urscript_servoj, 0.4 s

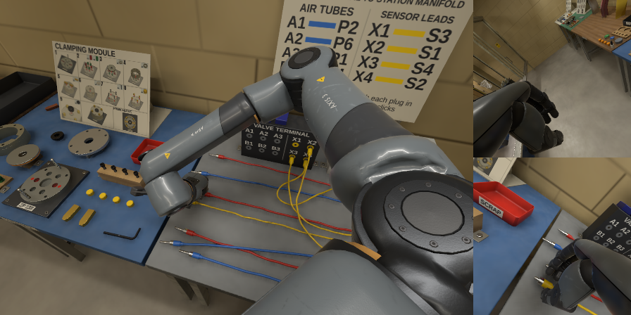R joints 79 51 -97 108 -130 86 -42, 485 -141 30, 7 5 -100, 60 -80 0, 22, tips 17 27 123, 25 66 125, 6 66 124, -13 41 67. L joints 117 146 -66 109 -94 111 -155, 246 523 510, 0 1 -100, -68 -73 -1, 22, tips 16 -28 124, 25 -66 124, 6 -66 124, -13 -40 66. Torso joints 718. Base. Head -35 48. Camera 115 -45 611, 55 -38 -74, -57 -82 0
servoj([1.3716, 0.8839, -1.6937, 1.8837, -2.2714, 1.5034, -0.7328]) # right
rq_move(196) # right
set_thumb([0.017, 0.027, 0.123]) # right
set_index([0.025, 0.066, 0.125]) # right
set_middle([0.006, 0.066, 0.124]) # right
set_ring([-0.013, 0.041, 0.067]) # right
servoj([2.0467, 2.5490, -1.1545, 1.9046, -1.6393, 1.9307, -2.7001]) # left
rq_move(197) # left
set_thumb([0.016, -0.028, 0.124]) # left
set_index([0.025, -0.066, 0.124]) # left
set_middle([0.006, -0.066, 0.124]) # left
set_ring([-0.013, -0.040, 0.066]) # left
set_torso([0.718])
set_base([0.000, 0.000, 0.0000])
set_head([-0.6099, 0.8388])

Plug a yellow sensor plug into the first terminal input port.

servoj([1.3477, 0.8511, -1.7057, 1.8598, -2.2965, 1.4958, -0.7111]) # right
rq_move(195) # right
set_thumb([0.017, 0.026, 0.124]) # right
set_middle([0.006, 0.067, 0.125]) # right
rq_move(196) # left
set_middle([0.006, -0.066, 0.125]) # left
set_base([0.000, 0.000, -0.0002])
